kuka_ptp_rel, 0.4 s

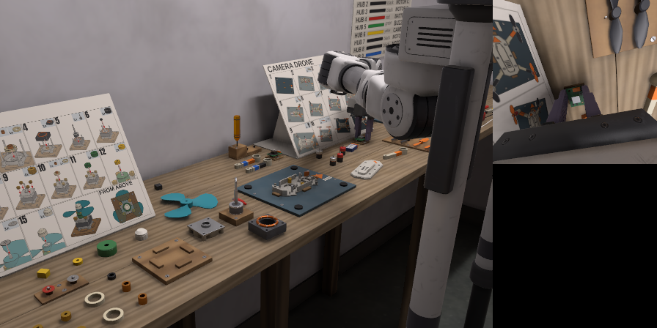R joints 28 92 103 50 81 82 13, 658 -537 23, 0 0 -100, -100 0 0, 28. Torso joints 611. Base. Camera -121 801 504, 66 -66 -36, -71 -70 0

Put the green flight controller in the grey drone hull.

PTP_REL {A1 -2.77, A2 3.14, A3 -1.28, A4 4.63, A5 -1.09, A6 2.13, A7 -1.68}
GRIP(22.2)
